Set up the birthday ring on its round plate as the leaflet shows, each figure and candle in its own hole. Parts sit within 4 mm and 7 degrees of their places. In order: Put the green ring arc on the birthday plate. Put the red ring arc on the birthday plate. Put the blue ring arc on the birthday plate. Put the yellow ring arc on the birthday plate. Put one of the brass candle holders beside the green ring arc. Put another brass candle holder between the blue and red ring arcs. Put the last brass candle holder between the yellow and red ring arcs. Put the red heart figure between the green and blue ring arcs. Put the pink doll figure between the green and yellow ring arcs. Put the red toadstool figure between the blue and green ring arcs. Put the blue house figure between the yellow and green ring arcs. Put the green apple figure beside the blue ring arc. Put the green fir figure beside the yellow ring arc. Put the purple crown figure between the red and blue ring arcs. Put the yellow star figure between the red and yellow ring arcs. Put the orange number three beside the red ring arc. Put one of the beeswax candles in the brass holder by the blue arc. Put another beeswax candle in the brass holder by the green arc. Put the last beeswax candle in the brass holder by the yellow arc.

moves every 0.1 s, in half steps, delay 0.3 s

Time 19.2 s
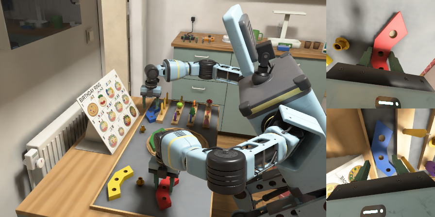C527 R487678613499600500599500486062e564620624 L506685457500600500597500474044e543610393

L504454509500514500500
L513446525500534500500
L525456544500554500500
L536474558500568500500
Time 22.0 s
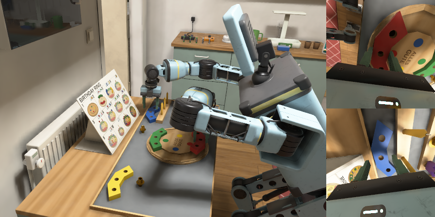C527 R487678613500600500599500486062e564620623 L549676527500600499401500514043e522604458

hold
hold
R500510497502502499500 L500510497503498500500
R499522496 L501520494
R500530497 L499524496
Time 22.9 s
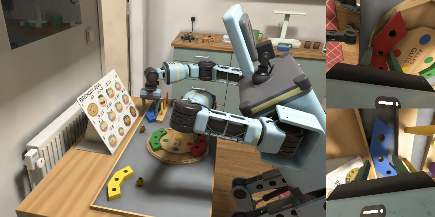C527 R487682612500600501599500485062e563622623 L550679528500600501402500520043e521607459

R500502500500500500460 L497506500
L499508498e500496500
R500500500500500500460 L500508500
R500500500500500500460
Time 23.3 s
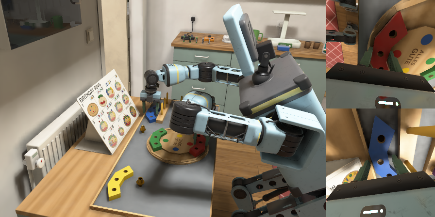C527 R487686613500600501599500485062e563624623 L550681529500600501402500521043e521608459

R500500500500500500490 L499502498
R500500500500500500490
R500500500500500500490
hold
hold
L499502498500500500512
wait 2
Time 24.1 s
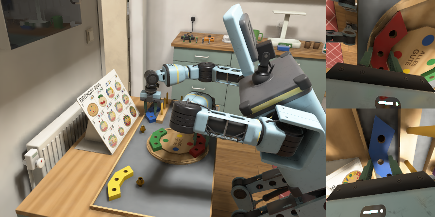C527 R487686613500600501599500485044e563624623 L550683529500600501402500521043e521608460

hold
R500488500 L500488500
R500464500 L500464500
R500428497500496500500e500460503 L480450487
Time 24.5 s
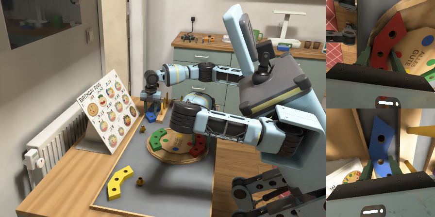C527 R487686613500600501599500485044e563624623 L549683528500600501402500521055e521608459

R503392490500490500500e501446502 L448452464
R510386463502478499500e503442498 L417468442500502500500
R522408422502466499500 L396490427
R532446389500456497500 L386508417497502500503
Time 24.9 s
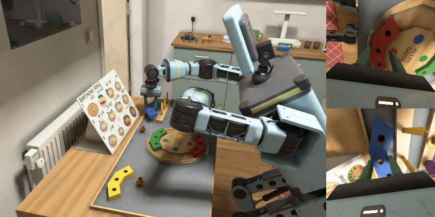C527 R487678613500600501599500486044e564620623 L548676528500600501402500520055e522605457

R538480373499450498500 L384512417e510516413
R540504366499446498500e485500479 L385510419498504501504e515510426
R540516366499442498500e480502470 L386508420e514512438
R540518363499440498500e473504460 L385510419500504500500e516514451
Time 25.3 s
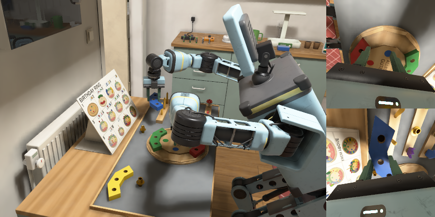C527 R492658594500600501599500515044e564610622 L524673511500600501402500522059e522605437

R542524365499440498500e469512451 L385514419
R539522364497440500500e467510442 L383510420498502501500
R538520367497440500500e468510437 L386510420498504501500
R540520366500442500500e468510427 L387508422
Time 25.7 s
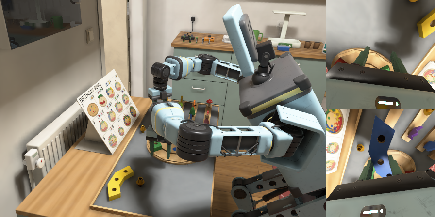C527 R501661565500600501583499555044e560611616 L499675493500600501403500525060e525608423

R540522366500446500500e467508412 L390510422498502501500
R537520368500452500500e474508412 L405508436498502501500
R536520374498456501500e477510405 L431506454
R530526396497466500500 L459504475
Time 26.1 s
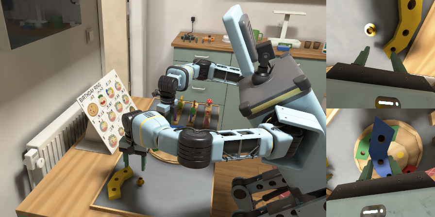C527 R509666535500600501552499586044e552613602 L474677476500600501404500526060e526612420

R520530433499478498500 L482500493
R511528467500488500500 L496500501
hold
hold
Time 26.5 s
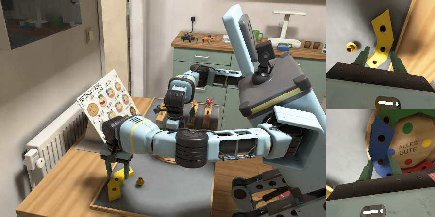C527 R516671511500600500525500597044e547615583 L461678467500600500404500527060e524614424

hold
hold
R497506500 L496502501
R496514498498502501500 L493504500502502499500
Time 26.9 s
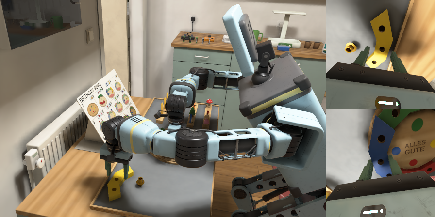C527 R517674508500600500521500598044e547618579 L461678467500600500404500527060e524614424

R497522500 L493510500
R498524501 L497516500
R500522500 L500522500
R500518500 L500524500
R501512504 L500520500
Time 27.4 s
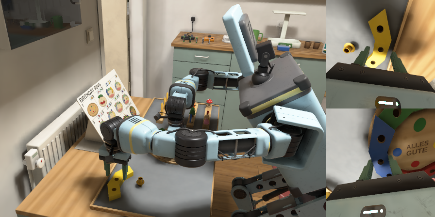C527 R516677508500600500522500598044e547619579 L459679467500600501404500528060e523615425

R502506509 L500514500500500500460
R503504508 L500506500500500500460
R501506504 L500502500500500500460
R500510503 L500500500500500500490
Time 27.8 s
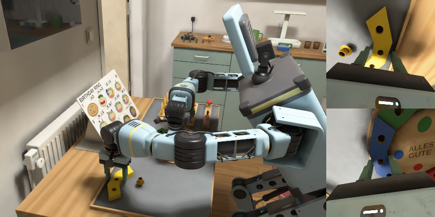C527 R516681508500600500522500598044e547622579 L459684467500600501404500528060e523618426

R500510500 L500500500500498500490
L500500500500500500490
L500500500500500500500
hold
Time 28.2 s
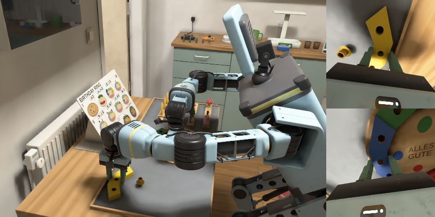C527 R516682509500600499522501598044e547623580 L459685467500600501404500528044e523618426

hold
hold
hold
R500500500500500500512
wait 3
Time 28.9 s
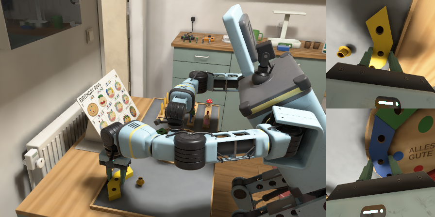C527 R516683509500600500522500598044e547623580 L459685467500600501404500527043e523618426

R500490500
R498472501e501478504
R494462519500498500500 L500490500500502500500
R489466548500494500500 L501472502500504500500
R480480580500492500500 L512452516500510500500
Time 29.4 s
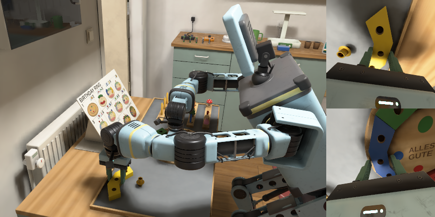C527 R516683509500600500522500598056e547622580 L459685467500600501404500527043e523618426

R474492606500490500500 L529438539500520500500
R471498619500490500496e524496589 L546444565500530500500
R469500625500488500500e528496589 L560464588500536500500
R467500627500486500491e532498581 L568486599500540500500
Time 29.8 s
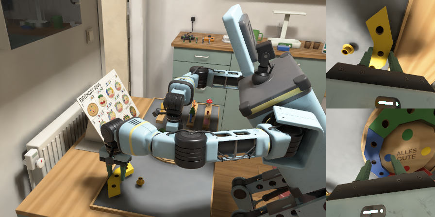C527 R515676516499600500519501598056e548618588 L460681467500600501405500530043e524615425

R469502625502486499500e535502574 L571498599500544500500
R470500624502486499493e532500563 L572500601502546499500
R470502624500484500500e534502559 L573504598500548497500
R467500624501484502495e534500552 L571500599500550500500
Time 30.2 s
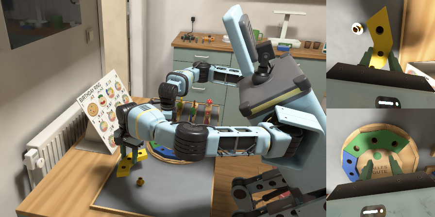C527 R507675545500600499509501600044e554618607 L472671485499600500416499554043e523610428

R467500624501486502500e529500543 L572502601500550500500
R469502623500486500500e526502535 L571504599500550500500
R467500624500486500500e523500528 L571502599502550499500
R469502620501488502500 L570500598502548499500
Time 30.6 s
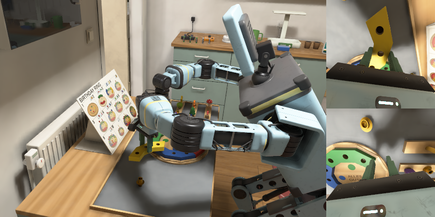C527 R501675573500600500498500600032e562618620 L488672507500600500441500581043e521609438

R470502617501490502500 L571502599500548500500
R475500601503492500500 L571502599500546500500
R482498573503494500500 L573502598500542500500
R490500540 L571502596502538499500
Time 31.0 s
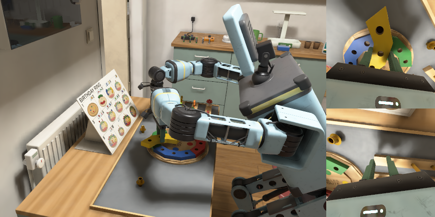C527 R494675599500600499488501599032e567619627 L504672528500600500475500597043e521610454

R496500515500498500500 L568502592502534499500e527500590
L556500576500526500500
L538498554501516502500
L523500531500508500500
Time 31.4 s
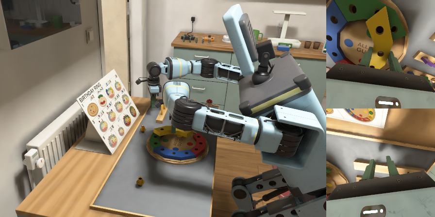C527 R491676616500600500483500599032e567620627 L519673550500600500507500600043e524611473

R499500498 L508502511
L502500503
hold
hold
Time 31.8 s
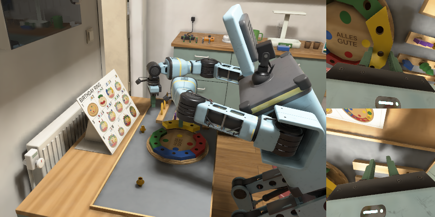C527 R491675616500600500483500599032e567620627 L529673562500600500521500598043e529611486

L500508500
L498516501
L500522500
L500524500
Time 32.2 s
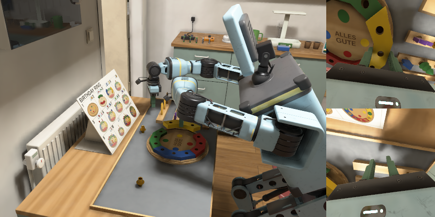C527 R490675616500600500483500599032e567620627 L529674562500600500521500598043e529611486

L500522500498502501500
L500518500
L499512496500500500500
L498506491
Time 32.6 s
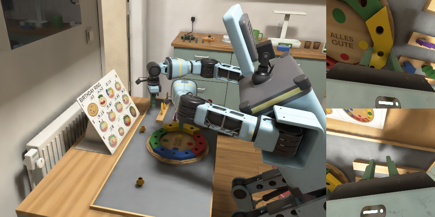C527 R490676616500600500483500599032e567620627 L529679562500600499521501598043e529614486

L497504492
L500506497
L500508500
L500508500
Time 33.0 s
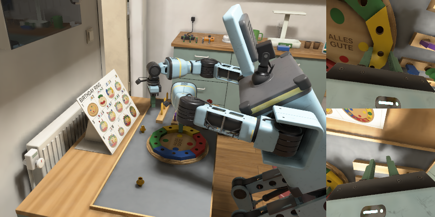C527 R490676616500600500483500599032e567620627 L529681562500600499521501598043e528615486

hold
hold
L500502500500500500512
hold
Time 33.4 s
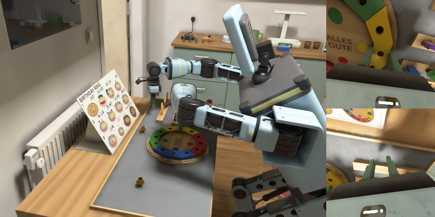C527 R490676616500600500483500599032e567620627 L528682562500600499521501598043e528616486

hold
hold
hold
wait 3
L500496500
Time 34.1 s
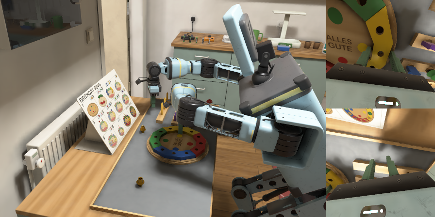C527 R490676616500600500483500599032e567620627 L528683562500600499521501598056e528616486

L500476500
R499500496 L497454492500498500500
R496500478 L481448461500496500500
R491502454 L464456425500492500500
R483504420e473494467 L450478395500488500500
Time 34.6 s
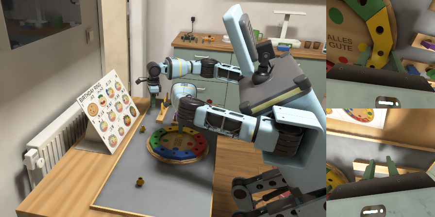C527 R490676616500600500483500599032e567620627 L529681562500600499521501598055e528615486

R476504391 L442498381500488500492
R473502376 L439506374500486500500e479496378
R473504373 L440506372499484498492e491492380
R474506375 L441506374499484498500
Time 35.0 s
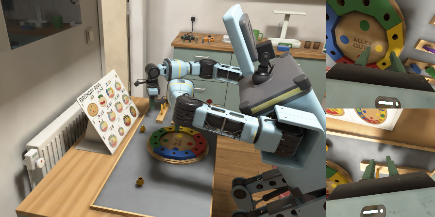C527 R488676606500600500483500599032e563619623 L522672547499600500516501599055e523610471

R476506381 L441508374500484500492
R482504409 L441510374500484500500
R488502440 L440508372500484500500
R494500472 L441506374497484500500e527500408
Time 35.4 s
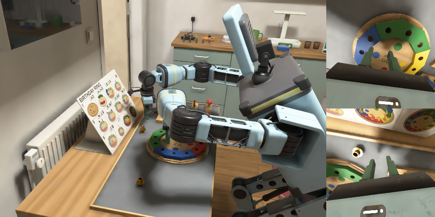C527 R483677583500600500483500599032e554620607 L510673523500600500506500600041e521609445

R498500491 L443506376497486500500
L441506377500488500500
L447508382500488500500
L458504407
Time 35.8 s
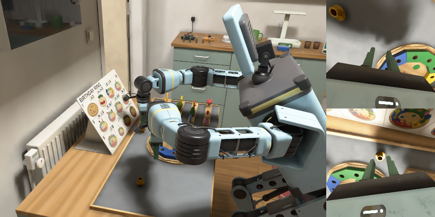C527 R479677565500600500483500599032e550621596 L496675492500600500492500600033e525611422

L472502439498496501500
L484502472
L494500492500498500500
L500500500
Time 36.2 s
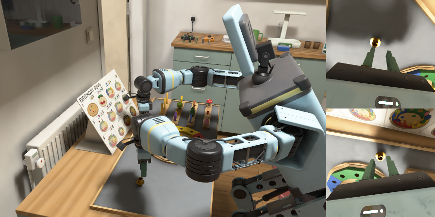C527 R479677565500600500483500599032e550621596 L485676468500600501484499599033e531613407

hold
R500502500
R499510498
R498518497
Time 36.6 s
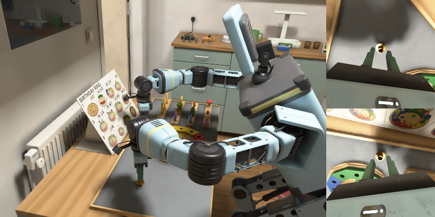C527 R479677565500600500483500599032e550621596 L483676464500600501483499599033e532614406

R498524497
R499524498e500506497
R500520503
R498512501500500500468
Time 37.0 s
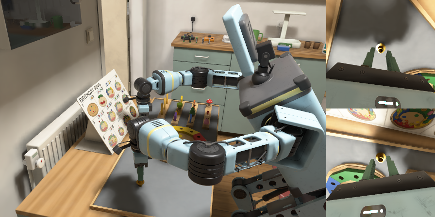C527 R479680564500600500483500599032e550622595 L483676465500600501483499599033e532614406

R500508500
hold
hold
R500498500
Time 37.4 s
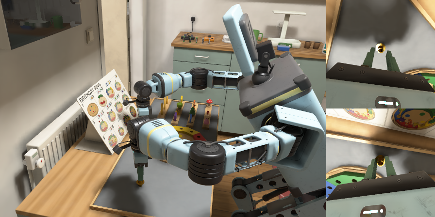C527 R479684565500600500483500599024e550623595 L483676465500600500483499599033e532614406

R503480498500498500500
R509458488500490500500
R529446461500476500500
R549444431500464500500
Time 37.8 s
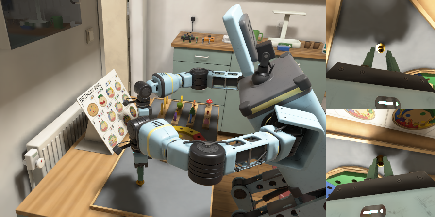C527 R479683564500600500483500598016e550624595 L483676465500600500483499599033e532614406

R561454415500458500500e501472504
R564470415500460500500e499476496 Le497494502
R548494434500470500500
R527512463499482498500
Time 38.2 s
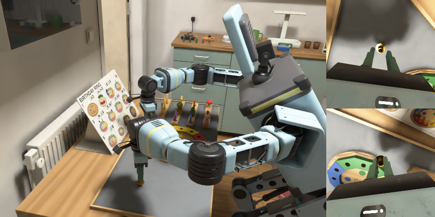C527 R486672554500600500463500593016e550619597 L483676465500600501483499599033e532614406

R512516483
R504506495500498500500
hold
hold
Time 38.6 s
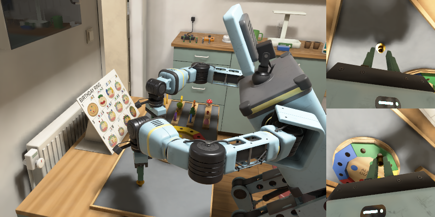C527 R495672542500600500446500584016e550616596 L483676465500600501483499599033e532613406

R500510500 L500508500
R499518498502500499500 L501518502
R500522497 L501526502
R502518499 L500526500
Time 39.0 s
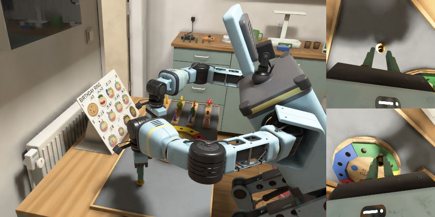C527 R495672542500600500446500584016e550617596 L483676465500600501483499599033e532613406

R501518502 L500522500
R500520500 L500514500500500500467
R500520500
R500514500
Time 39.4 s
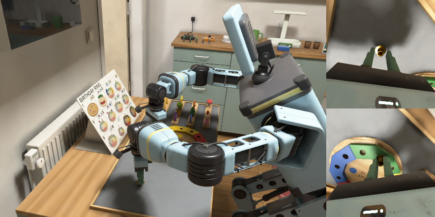C527 R495676541500600501446499584016e550619595 L483682465500600500483500599033e532615406

R500506500
hold
hold
hold
